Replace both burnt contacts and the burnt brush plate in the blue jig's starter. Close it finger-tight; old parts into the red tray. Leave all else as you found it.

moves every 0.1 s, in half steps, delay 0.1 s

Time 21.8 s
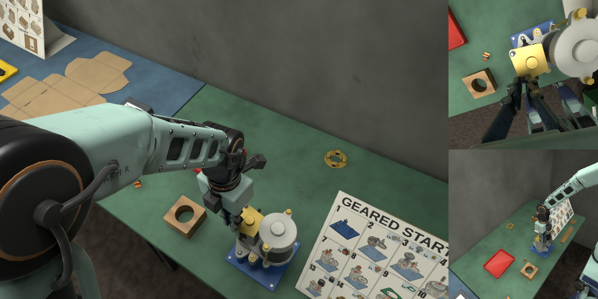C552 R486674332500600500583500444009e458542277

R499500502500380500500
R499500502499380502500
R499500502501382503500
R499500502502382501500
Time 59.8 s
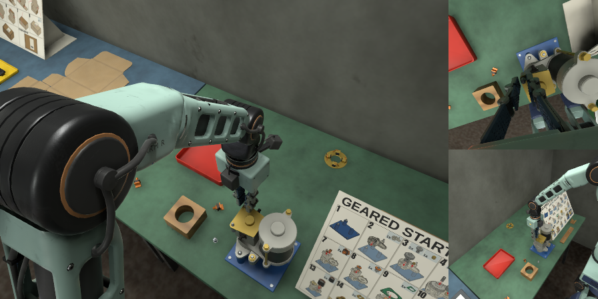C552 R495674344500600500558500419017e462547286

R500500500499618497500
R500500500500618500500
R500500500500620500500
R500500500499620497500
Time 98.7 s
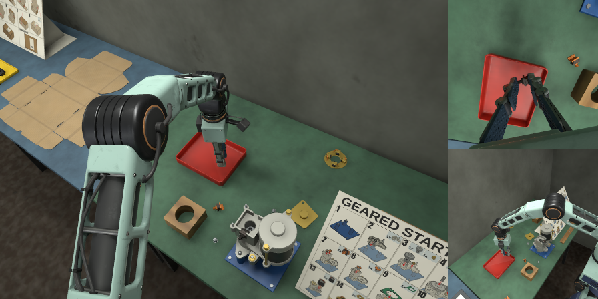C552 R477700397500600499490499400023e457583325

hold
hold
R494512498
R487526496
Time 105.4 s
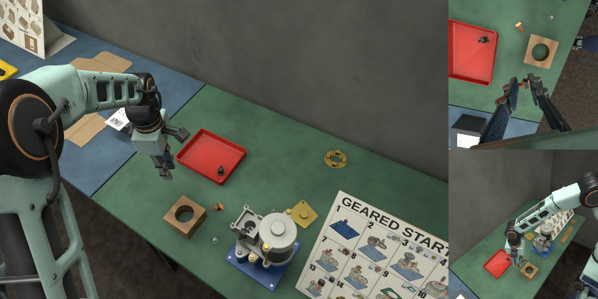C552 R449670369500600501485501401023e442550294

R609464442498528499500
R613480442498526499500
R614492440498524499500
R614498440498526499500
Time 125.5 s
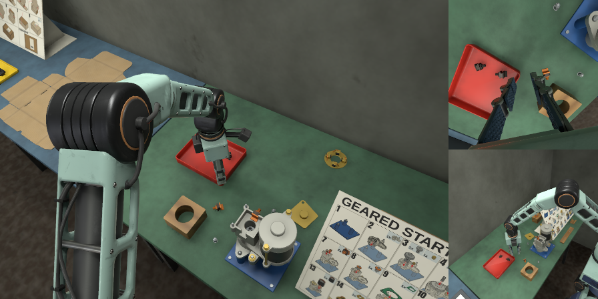C552 R475696374500600501521501402034e457566313

R487544429498496499500
R493536458
R495528482
R497516495
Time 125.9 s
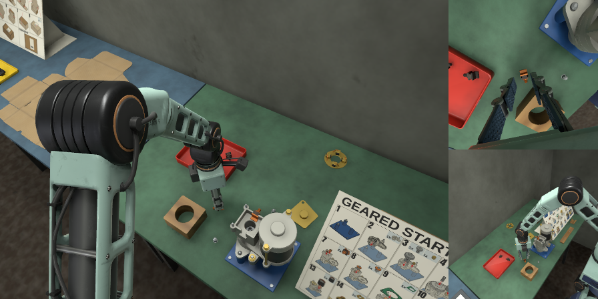C552 R473704364500600501523501403034e457565312

hold
hold
hold
R502514501
R504528501
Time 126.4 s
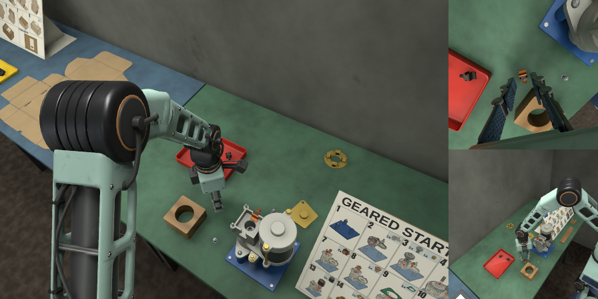C552 R473705364500600500523500403034e457566313

R504532501
R502528501
R500516500
hold
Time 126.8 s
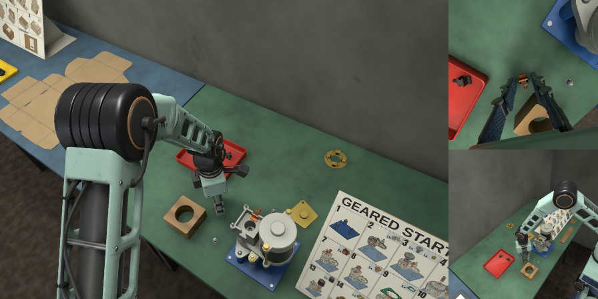C552 R474712363500600500523500403034e458570316

R500500500
hold
R500500500500500500476
hold
hold
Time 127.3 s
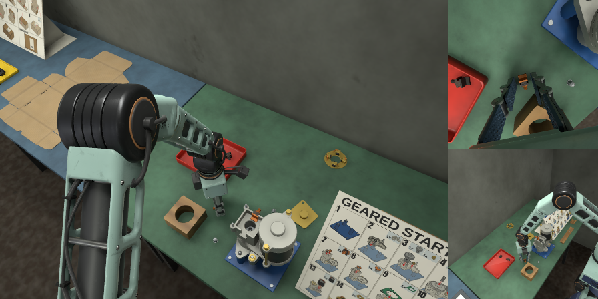C552 R474712364500600500523500403034e458570316

hold
hold
hold
hold
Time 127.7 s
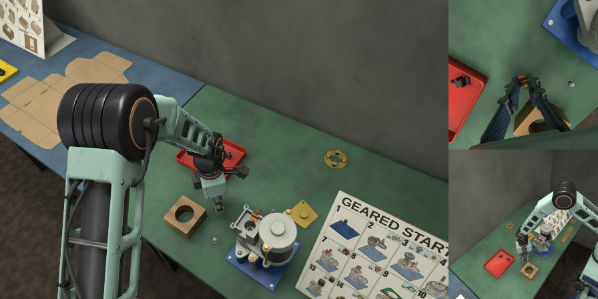C552 R474712364500600500523500403017e458570316

hold
R506492502
R514484502
R527488507
R537500510
R529510507
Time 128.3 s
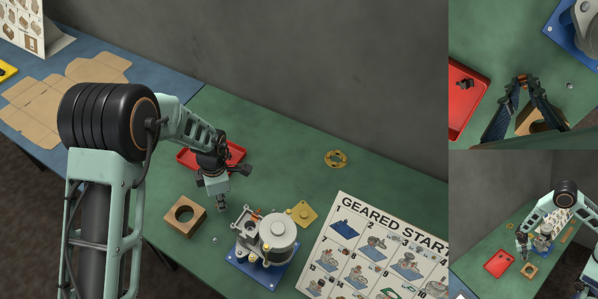C552 R478710365500600500523500403017e461570316

R512514502
R500510500
hold
hold
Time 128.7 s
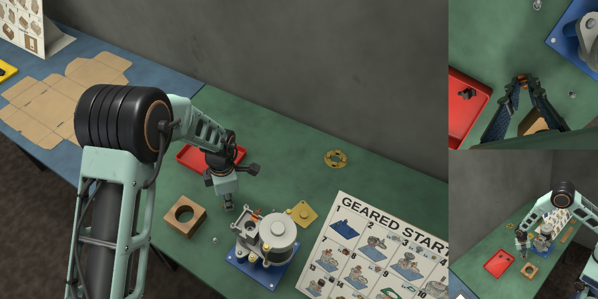C552 R480712365500600500523500403017e462571317

hold
R500500500500500500520
hold
hold
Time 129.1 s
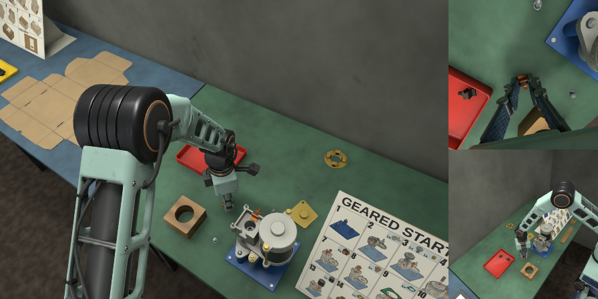C552 R480712365500600500523500403030e462571317

hold
hold
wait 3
R500486500
R500474500500502500500
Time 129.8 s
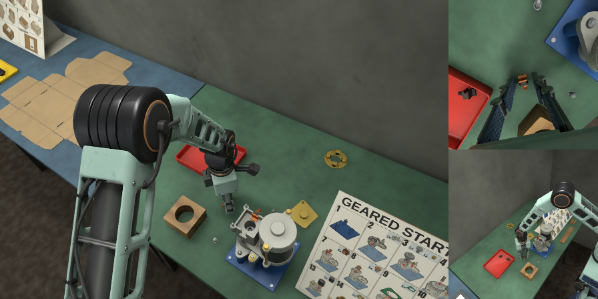C552 R480712365500600500523500403037e462571316

R500476500500512500500
R498486499500526500500
R498492499500550500500
R498494499498574499500
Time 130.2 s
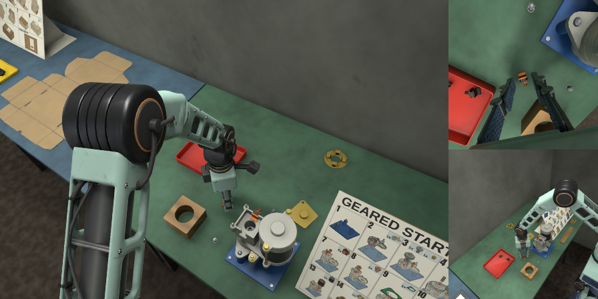C552 R480707365500600500508500400037e459568315

R496496499498588499500
R496496499500592500500
R498496499501596498500
R497494501501596498500
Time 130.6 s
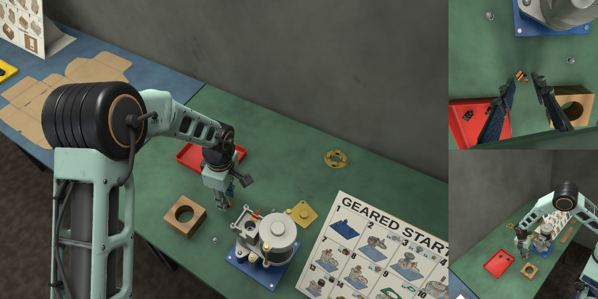C552 R480706365500600500445500417037e451569316

R496496501498590499500
R498496499498580499500
R500498500501558498500
R498498499500536500500
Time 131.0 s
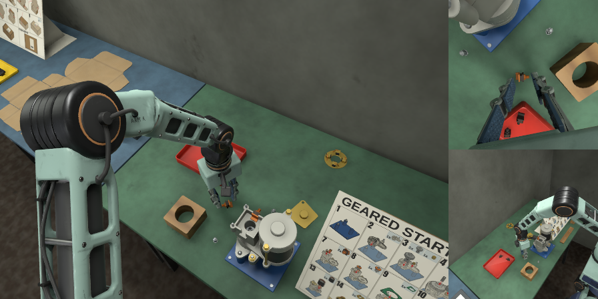C552 R479705365500600500406500466037e444570317

R498500499500518500500
hold
R500500500
hold
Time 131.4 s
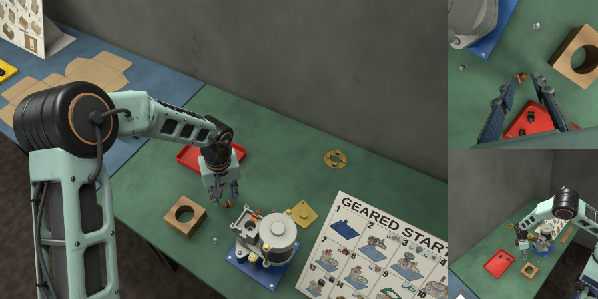C552 R479705365500600500403500478037e443571318

R500502500
R500512500
R498524499
R500528500
R500526500
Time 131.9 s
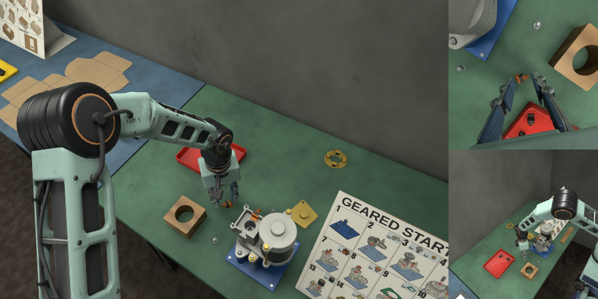C552 R479708365500600500403500477037e444573319

R500516500
hold
hold
R500498500500500500479
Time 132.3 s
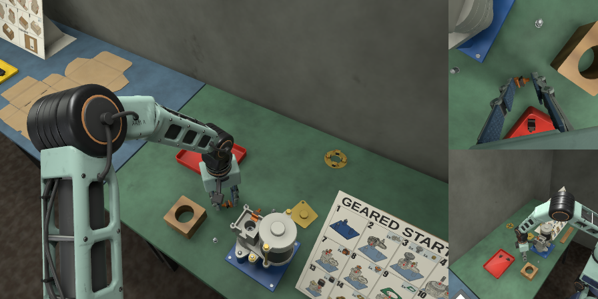C552 R479711365500600500403500477037e445574320

R500500500
hold
hold
hold
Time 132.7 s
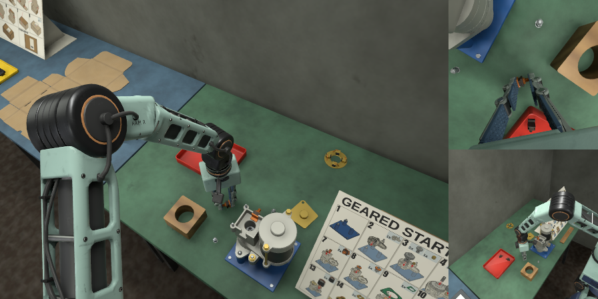C552 R479711365500600500403500477023e444574320

hold
hold
R500500500500500500490
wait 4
R500484500
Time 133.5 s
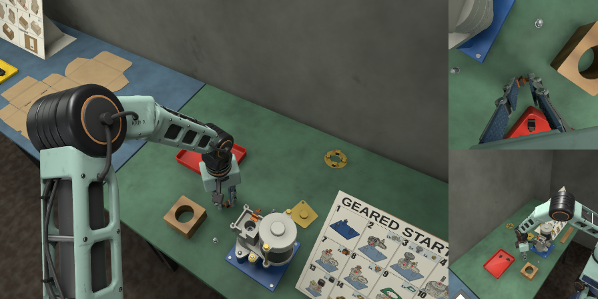C552 R479711365500600500403500477023e444574320

R501466496500496500500
R505442483500488500500
R510422470500480500500
R515400459499472502500
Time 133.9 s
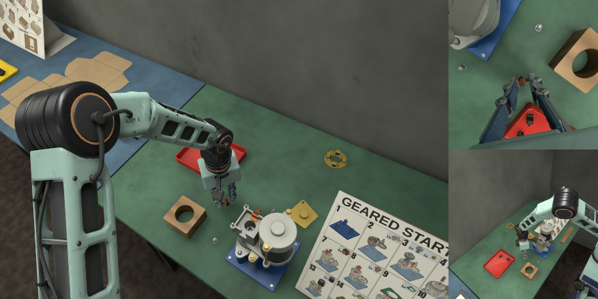C552 R480702363500600501404500471023e444565313

R518384451497466501500
R519378447498464499500
R518382445498462499500
R522402431497462501500
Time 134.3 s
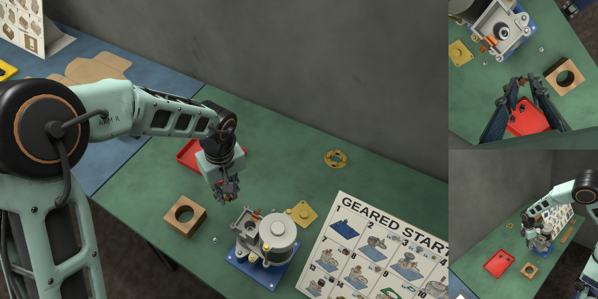C552 R483677352500600501414501448023e446549293

R528426419496464501500
R533460410497466501500
R531490411498470499500
R523520436498476499500
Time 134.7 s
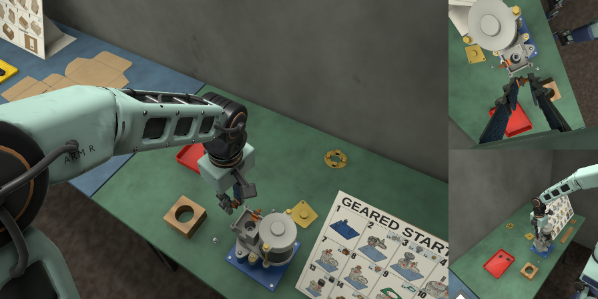C552 R489664334500600501431500428023e450541275

R512540468498480499500
R504546489498486499500
R501538496498492499500
R501522498
